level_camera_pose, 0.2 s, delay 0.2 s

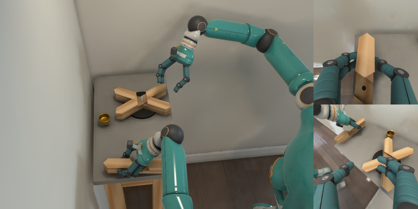R 49 895 852, -43 70 -57, -76 5 65, 55, tips 0 -37 146, 12 36 147, -12 35 146. L -111 1011 575, -69 72 -2, -3 0 100, 32, tips 0 24 145, 12 -25 146, -12 -25 147. Base. Camera 1047, 0 77 64, 100 0 0
R512724463457570443424505565055t500500500i500500500m500500500 L472753394431572498497500600032t500500500i500500500m500500500 B500500500

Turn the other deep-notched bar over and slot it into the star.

R511716458459562434444540573057t500499500i500501500m500501500 L472736395433574504495490599017t500471487i500524491m500524491
